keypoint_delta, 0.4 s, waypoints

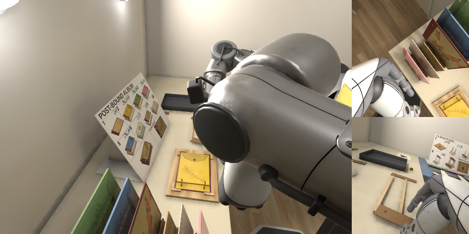R 163 575 766, -25 92 30, 32 -21 92, 14, tips 15 29 134, 17 71 135, 7 47 80, -10 43 71. L 103 287 283, 9 65 76, 7 -76 64, 10, tips 15 -31 134, 17 -69 135, 7 -47 80, -11 -43 71. Base. Camera 1411, 2 52 86, 100 -4 0

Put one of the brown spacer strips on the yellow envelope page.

R502514503498501498501499506t500500500i500500500m500499500r499500501 L502500500498496504498503499t500500500i500499500m500500500r500500500 B500500500
